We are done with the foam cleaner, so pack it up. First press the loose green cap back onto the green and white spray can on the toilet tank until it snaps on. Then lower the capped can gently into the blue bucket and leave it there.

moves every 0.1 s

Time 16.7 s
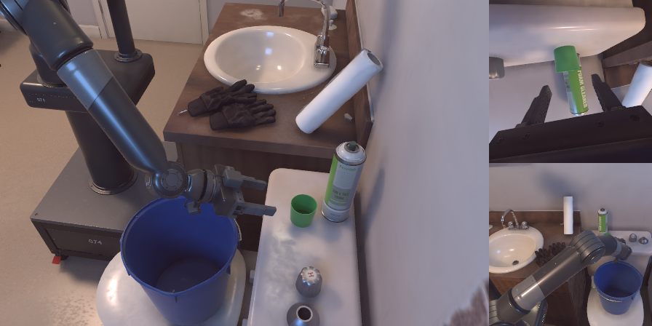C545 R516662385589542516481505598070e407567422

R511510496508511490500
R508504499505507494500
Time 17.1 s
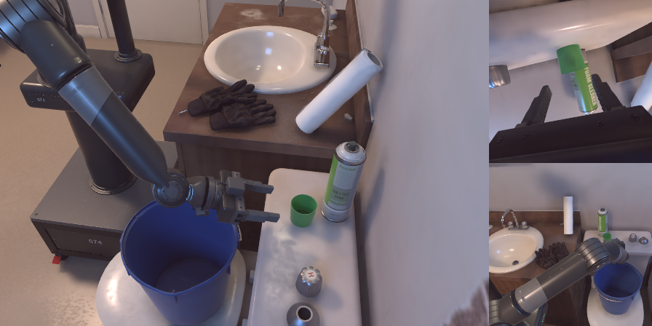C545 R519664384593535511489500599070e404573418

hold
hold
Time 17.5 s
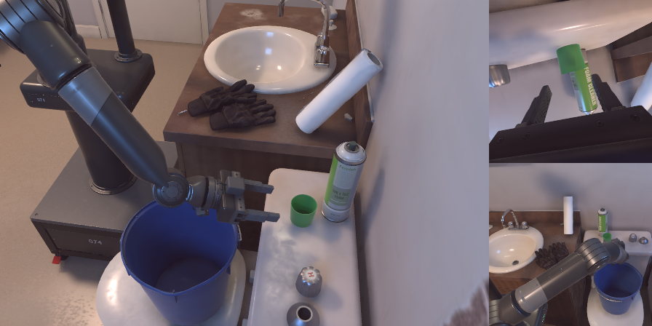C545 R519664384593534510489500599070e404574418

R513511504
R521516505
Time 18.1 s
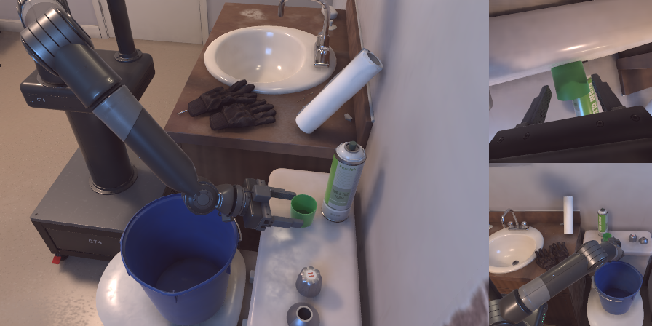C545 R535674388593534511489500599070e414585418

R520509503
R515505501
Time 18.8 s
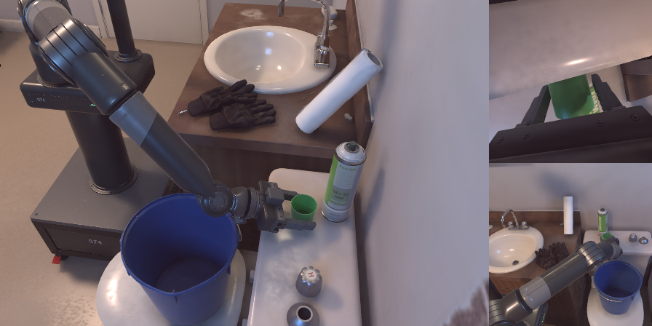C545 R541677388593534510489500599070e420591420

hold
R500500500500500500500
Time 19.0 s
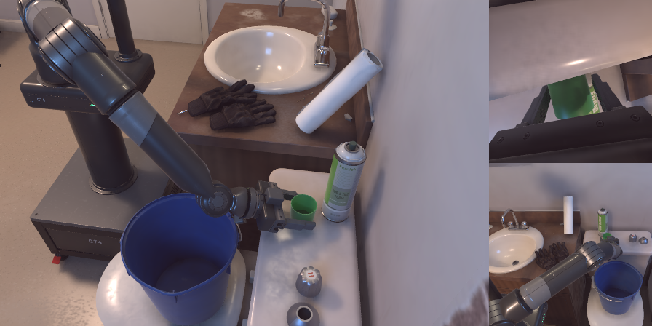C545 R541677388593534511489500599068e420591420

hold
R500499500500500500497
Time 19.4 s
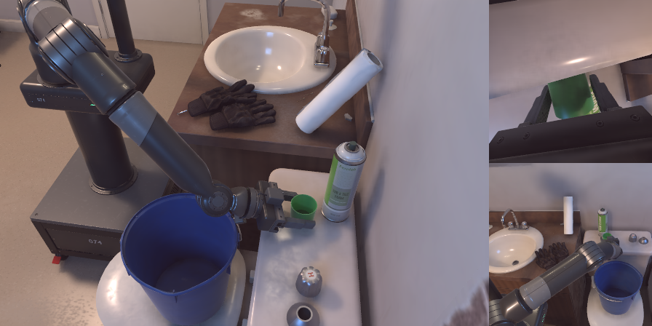C545 R541676388593534510489500599061e420591420

R500500500
R500500500500500500497
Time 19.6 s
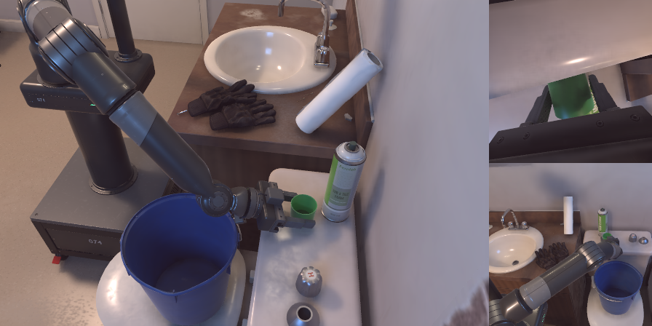C545 R541677388593534510489500599058e420591420

hold
R500500500500500500497
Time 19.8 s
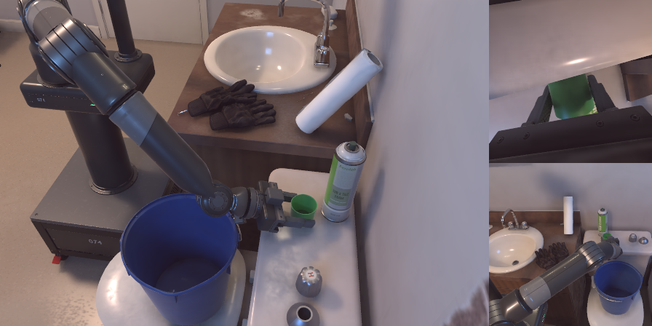C545 R541677388593534510489500599058e420591420

hold
R500500500500500500497
hold
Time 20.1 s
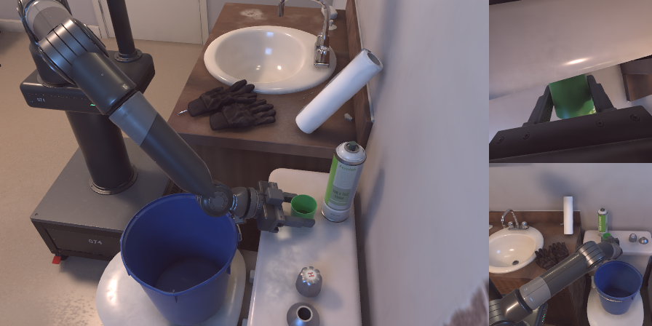C545 R541677388593534510489500599054e420591420

R500500500500500500497
R500500500500500500497
R500500500500500500497
R500500500500500500497
R500500500500500500497
R500500500500500500497
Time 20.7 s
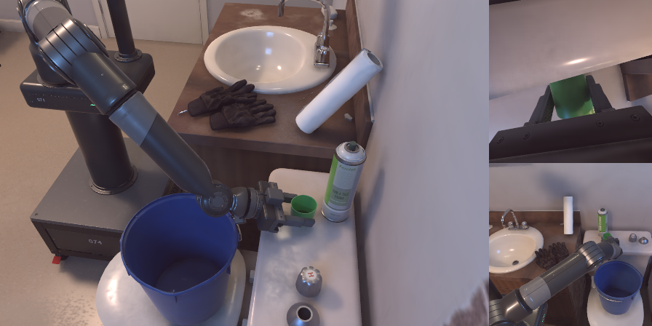C545 R541677388593534510489500599052e420591420

R500500500500500500497
R500498500500500500497
R499487500500500500497
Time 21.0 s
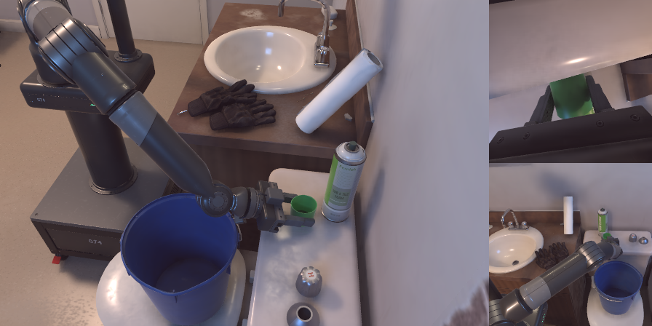C545 R541676388593534510489500599052e420591420

R498473500499500500500
R496457499494498499497
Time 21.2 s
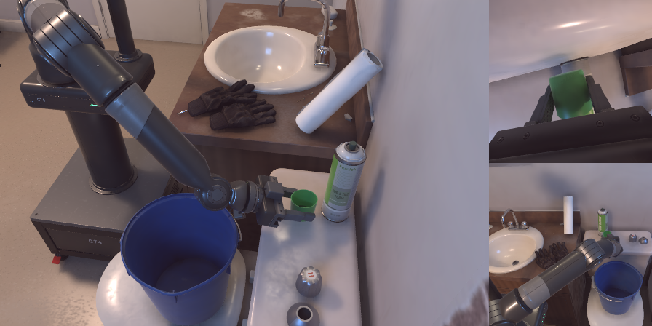C545 R540672388593534510489500599051e419587420

R495448500488495497500e490461507
R495444499479491493500e488464506
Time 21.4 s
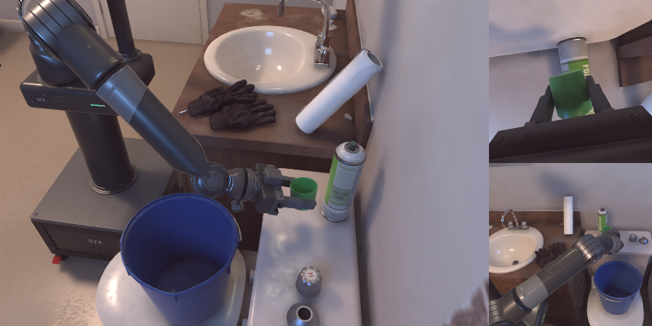C545 R539658388594533511485512598051e416579422

R497448500470488489497
R497456499465487487500
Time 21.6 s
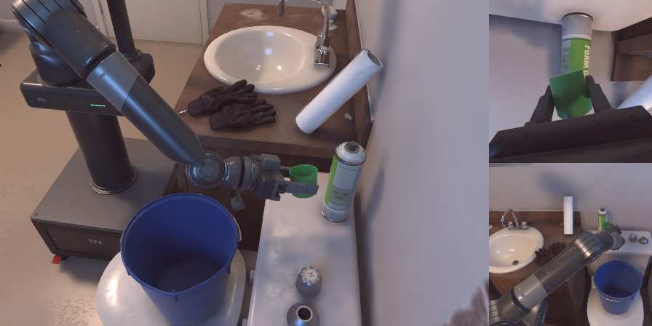C545 R538648388595527512478536591051e414573422

R498462501464487486500
R499468500464489485500
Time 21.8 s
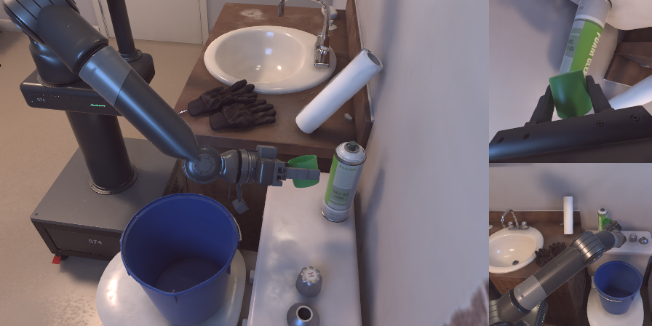C545 R538641388597521515475560576051e411571422

R500472501464490484500
R500475500464491484500
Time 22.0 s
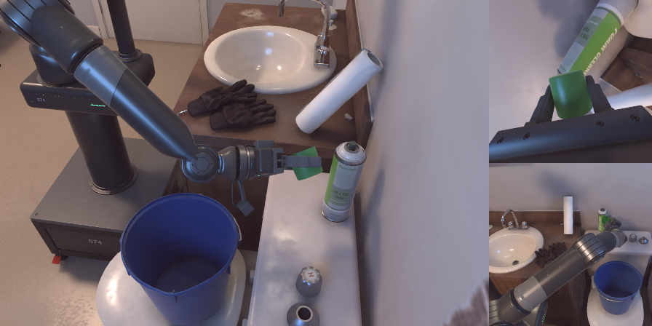C545 R538635388598514517479580557051e409571421

R501476501464492484500
R501478501464494483500
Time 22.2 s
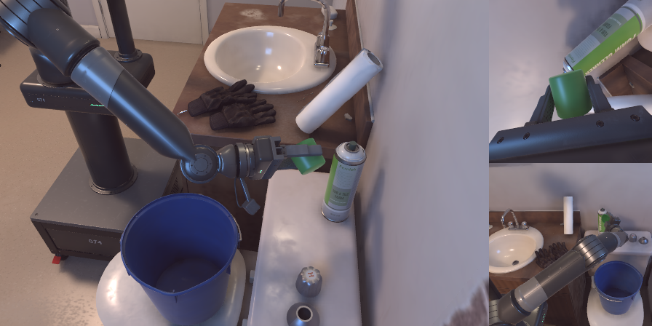C545 R538630388598508519486593533051e407572420

R502479501464495482500e498508496
R502481501464496482500
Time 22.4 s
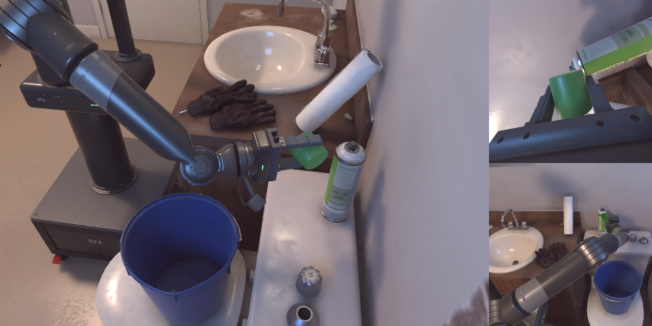C545 R539626389598500521498600508051e407574419

R503482502464498482500
R504483501464500481500
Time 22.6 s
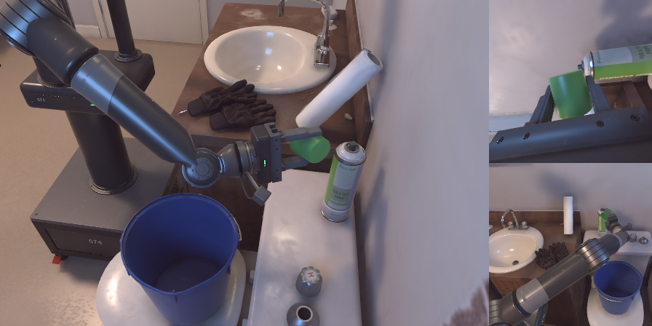C545 R539624389597495523508599489051e407576418

R505483502464501481500
R506485501465502481500
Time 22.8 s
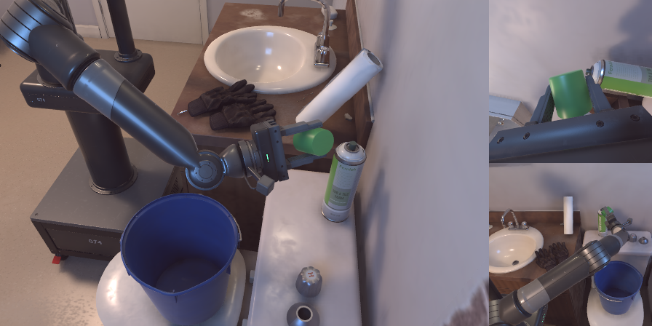C545 R540619390596486525524588458051e407578417

R507486502465503480500
R509488503465505480500
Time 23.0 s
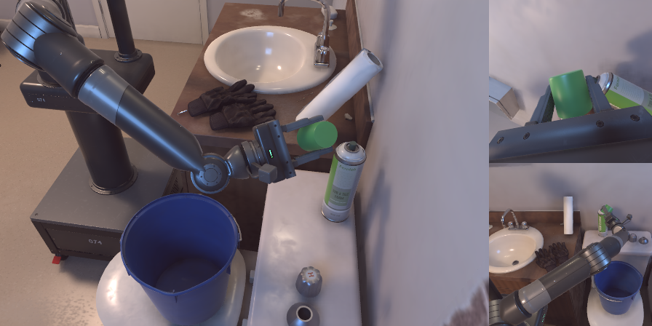C545 R542617390594479528534570437051e408582416

R511489503465507480500
R515490504466508481500
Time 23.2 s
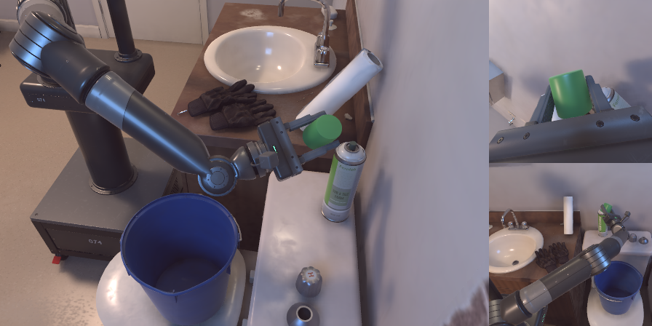C545 R545615391592473529539547421051e410586416

R519492505466509481500
R527496506469509484500
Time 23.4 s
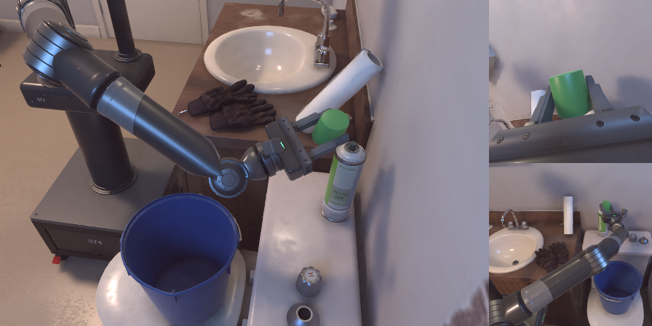C545 R549613392590468530538522410051e414590417

R533501508474509487500
R533503508484506492500
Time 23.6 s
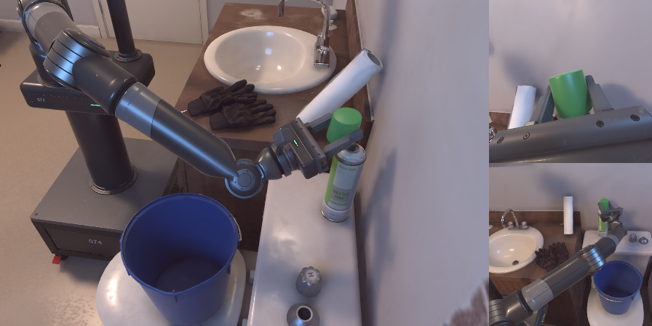C545 R556614394589466531534503406051e420596420

R527505506494503497500
R516504503499501500500
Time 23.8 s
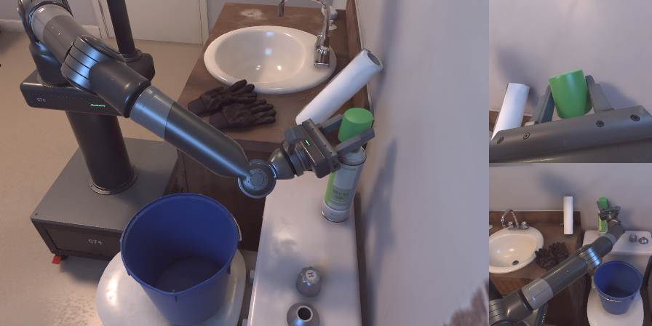C545 R560614394589466531533500406051e426601423

hold
hold
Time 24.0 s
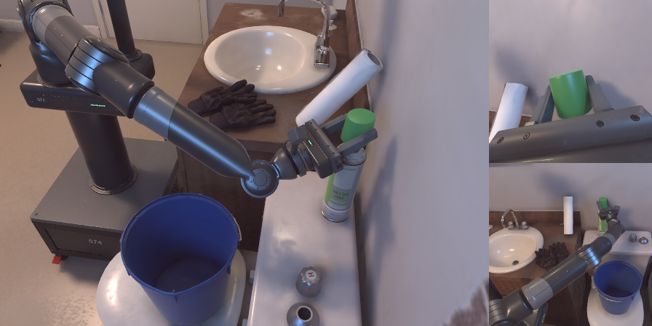C545 R562615395589466531533500406051e427602424

hold
R500504501
R500509501
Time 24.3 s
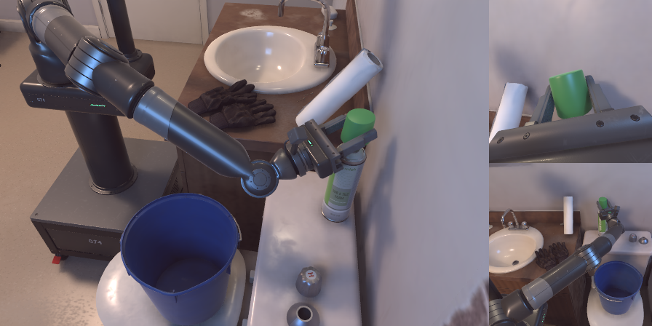C545 R562615395589466531533500405051e427602423

R500516501
R500519501
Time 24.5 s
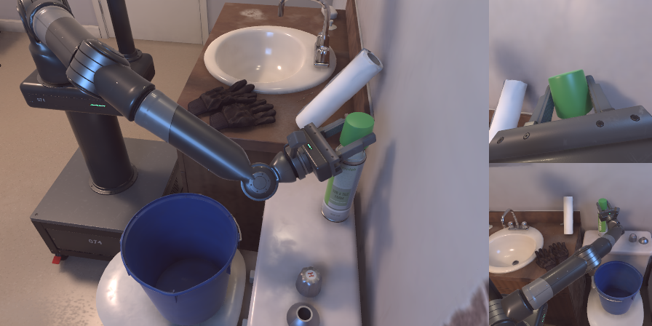C545 R562618395589466531533500405053e428604424

R500518501
R500514500500500500507
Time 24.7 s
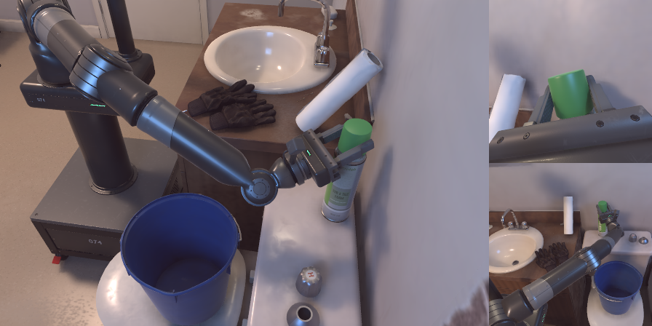C545 R562622395589466531533500406054e428607424

R500511499
R500510500
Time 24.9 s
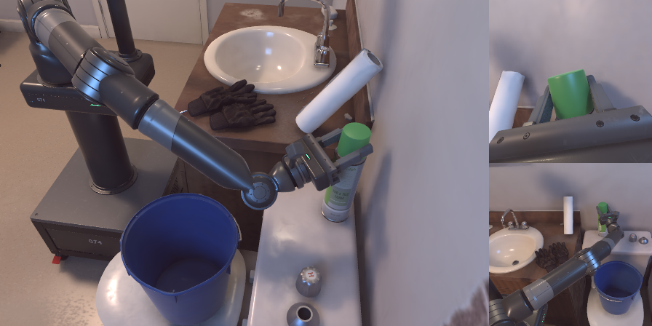C545 R562624395589466531533500406055e429608424

R500511500500500500507
R500512500
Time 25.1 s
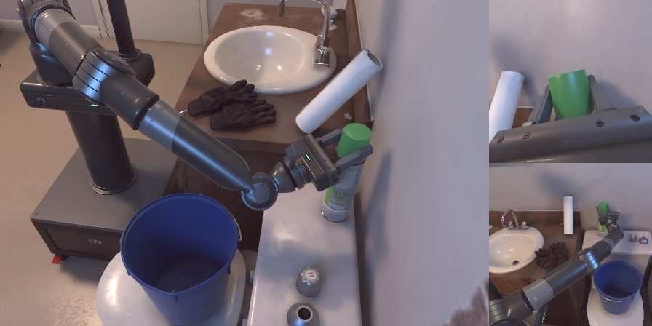C545 R562625395589466531533500406056e429609424

hold
hold
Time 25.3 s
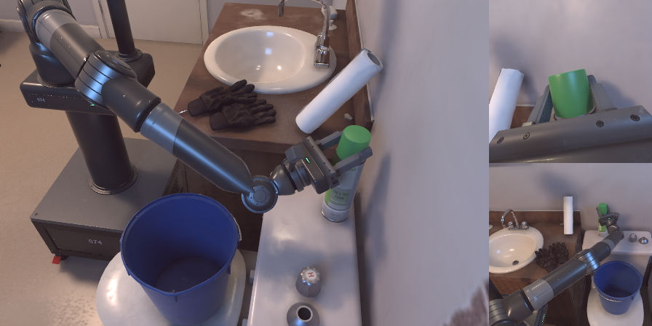C545 R562626395588465531533500406056e429610425

R500501500
R500497500
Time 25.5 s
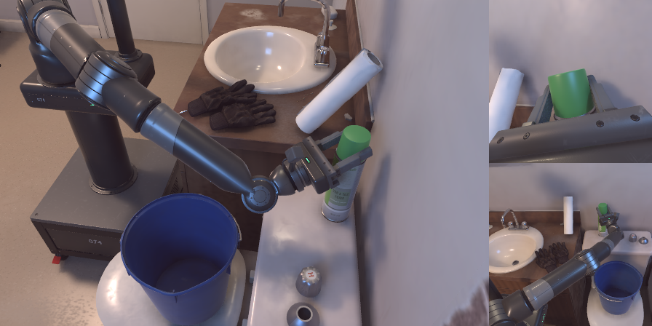C545 R562626395588465531533499406056e429610425

R500492500501500501507
R500488500e499487499
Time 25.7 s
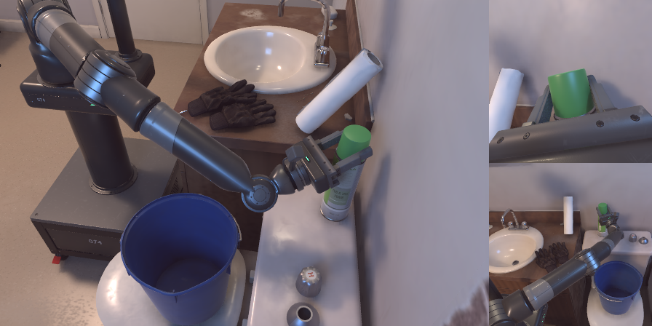C545 R562626395589466531533500406056e429609424

hold
R500495500
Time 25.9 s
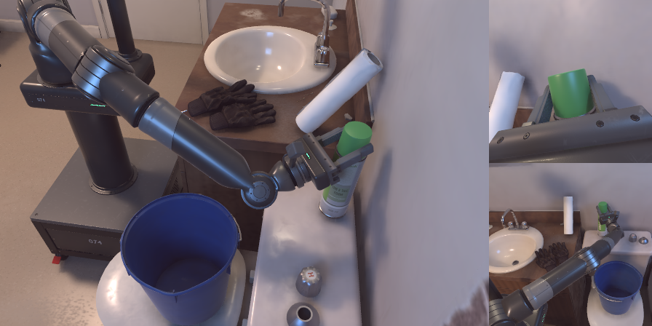C545 R562623395589466531533500405056e429607424

R500498500500500500500
hold
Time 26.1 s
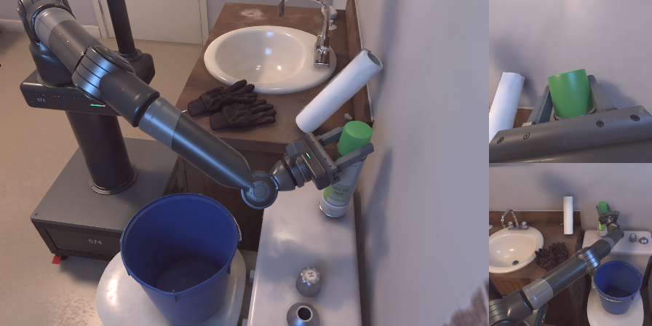C545 R562623395589466531533500406057e429607424

hold
hold
R494497501
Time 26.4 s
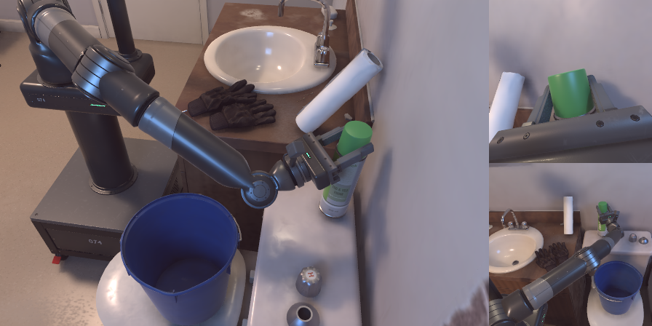C545 R562623395589466531533500405057e429607424

R488497501
R479496502500500499500
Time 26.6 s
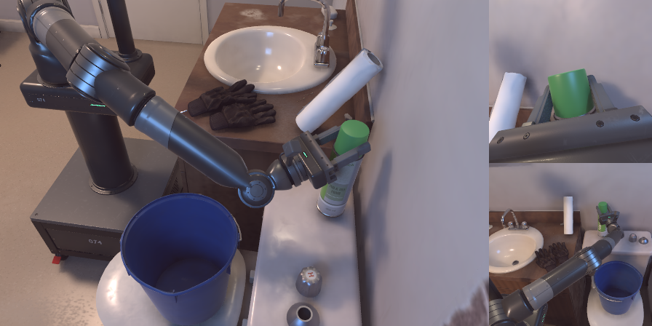C545 R559623395589466530532500405057e426604422

R473497504
R467497503499500499500
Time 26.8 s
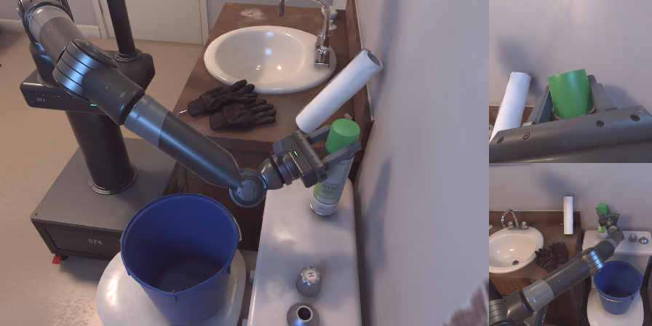C545 R554623396589465530532500405057e421601419

R466499503499500499500
R470501503
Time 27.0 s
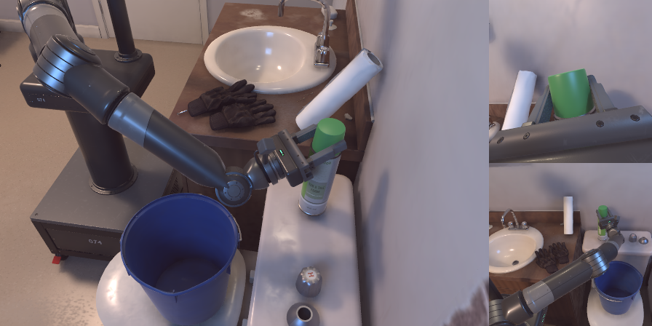C545 R549623396589465530532500405057e414597416

R477503503500499498500
R486506502
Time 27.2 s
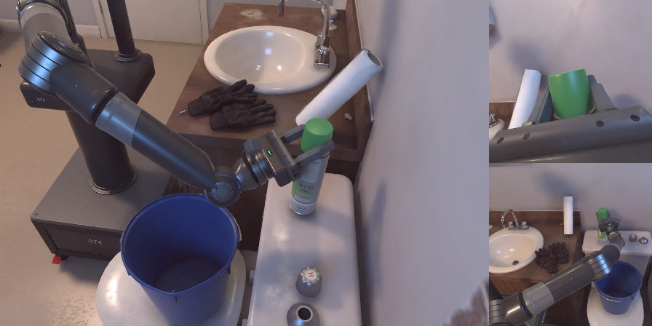C545 R542623397588464530532499405057e410595414

R493507502
R497505501
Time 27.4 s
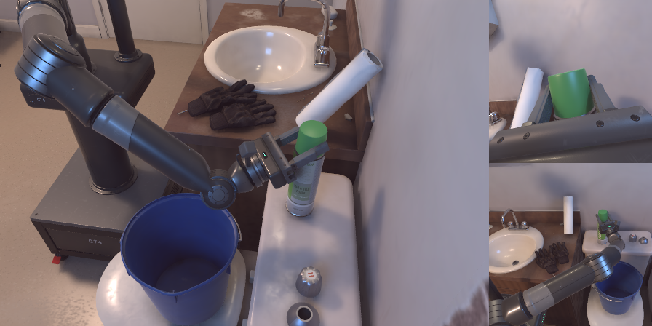C545 R540625397588464531532499405057e409596414

R499503500
hold
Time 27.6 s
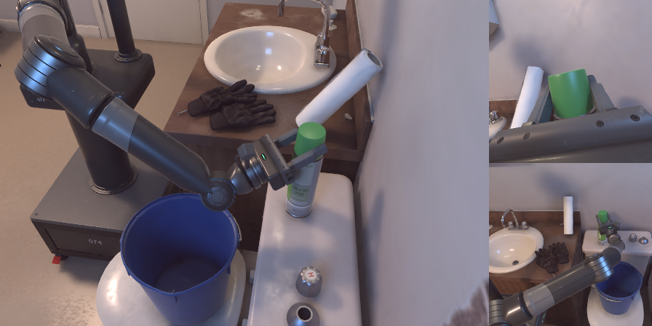C545 R540626397588464531533499405057e409597413

hold
R500500500500500500517
hold
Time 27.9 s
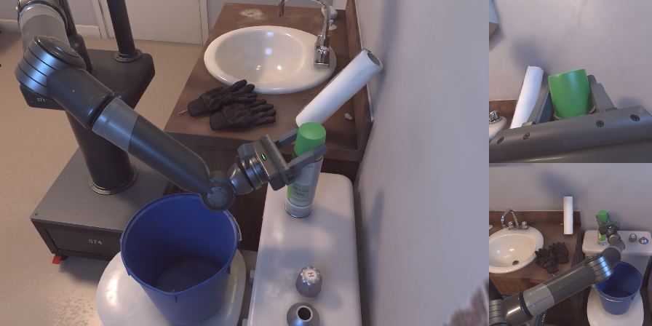C545 R540626397588464531533499405057e409597413

hold
hold
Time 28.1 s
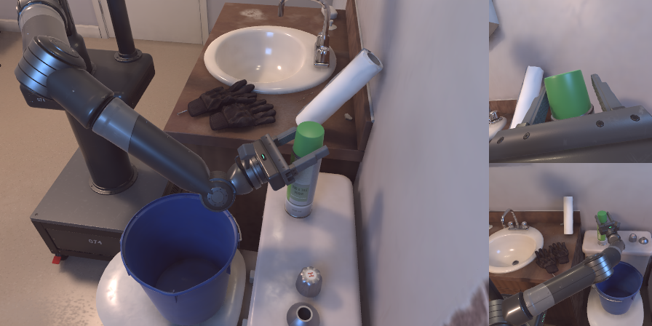C545 R540626397588464531533499405073e409597413

hold
hold
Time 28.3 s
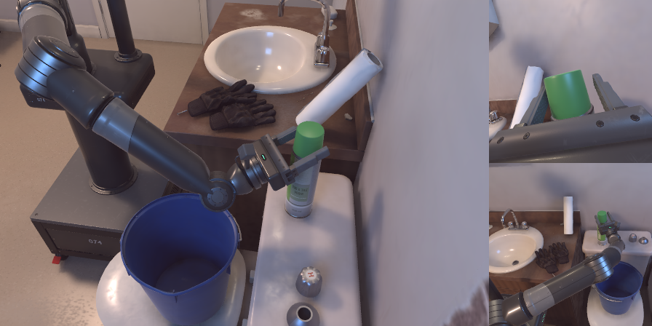C545 R540626397588464531533499405074e409597413

R500500500499500501514
R500501501498500508500
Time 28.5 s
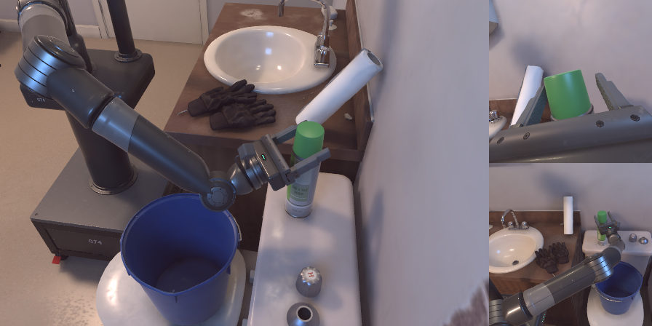C545 R540626397589465531533499405087e409596413

R500502501496500515500
R500503501494501521500
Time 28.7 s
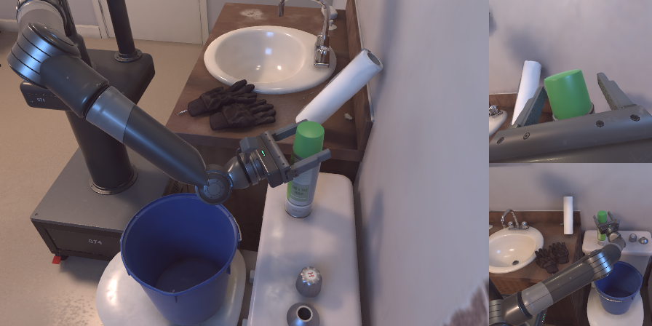C545 R540627397592477532532500405088e408590414

R500505501492501525500
R499505500491502528500e506442522
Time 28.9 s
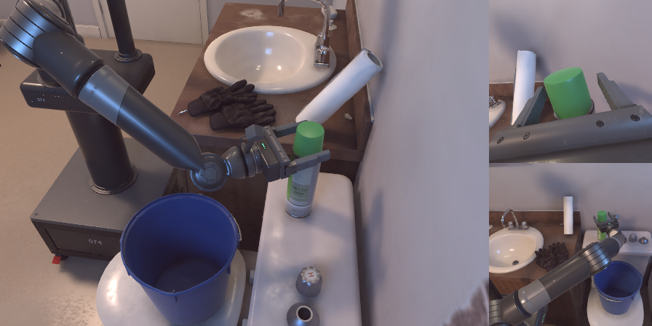C545 R540628397595491532532500405088e407581416

R498507499490503530500
R498508500490504531500
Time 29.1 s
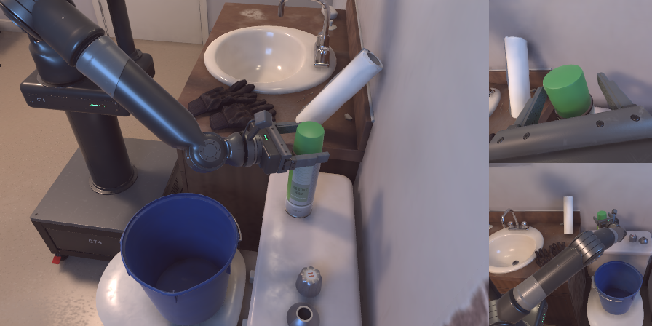C545 R539629397594519528529500404088e409569422

R497510500491504531500
R497509499492504531500
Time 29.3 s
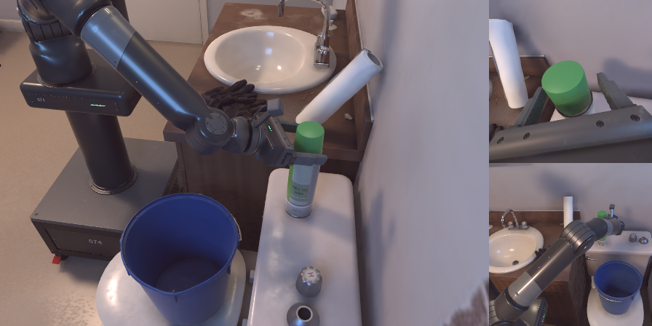C545 R539632397588540524526500403088e413560429

R497510499492505531500
R498510500492505531500
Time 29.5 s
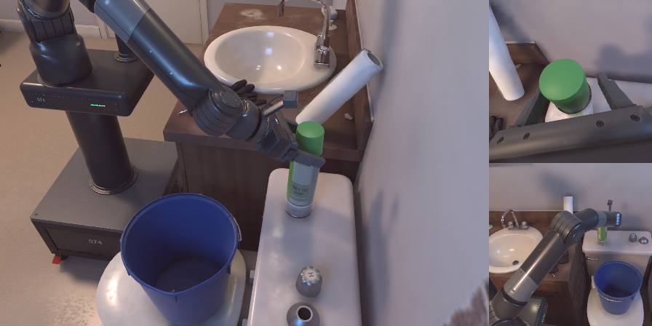C545 R538633396578560518522500403088e420553438

R499511501493504531500
R499511500494503531500
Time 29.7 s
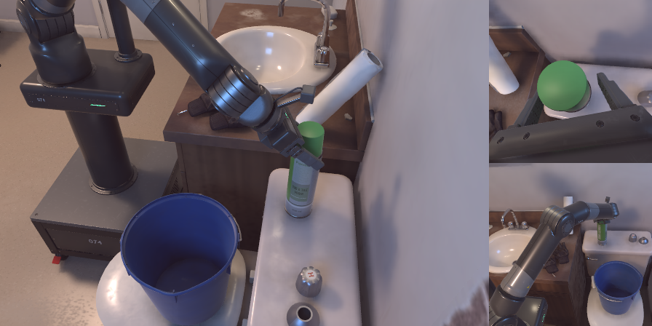C545 R538635396564576513520500402088e428551447

R498511500494503531500
R498510501494503529500
